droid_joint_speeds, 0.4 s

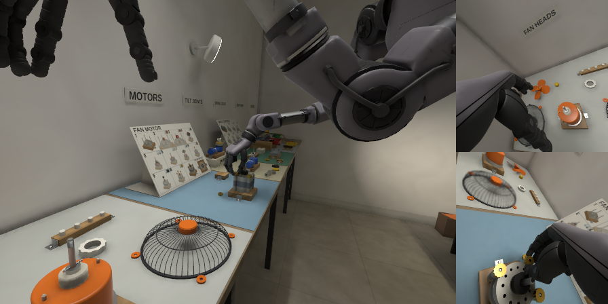R joints -21 50 105 55 -44 -14, 386 -456 106, -2 0 -100, 93 36 -2, 11, tips 14 34 123, 22 62 125, 5 59 124, -11 40 58, -27 38 53. L joints 40 -20 98 -20 -101 -3, 602 157 394, 0 0 -100, -100 0 0, 96, tips 15 12 123, 26 -105 124, 5 -106 125, -16 -106 122, -40 -102 103. Torso joints 605. Base. Camera 468 399 360, -5 -98 -20, -100 4 5

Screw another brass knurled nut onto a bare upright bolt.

[0.12, -0.75, 0.09, -1.95, -0.65, 2.21, 1.00, 0.003, 0.002, -0.001, 0.000, 0.000, 0.000, 0.000, 0.000, 0.000, 0.000, 0.002, -0.003, 0.000, 0.001, -0.002, 0.00, 0.00, -0.01, 0.00, 0.00, 0.00, 0.00, 0.000, 0.000, 0.000, 0.000, 0.000, 0.000, 0.000, 0.000, 0.000, 0.000, 0.000, 0.000, 0.000, 0.000, 0.000, 0.000, 0.000, 0.000, 0.000]
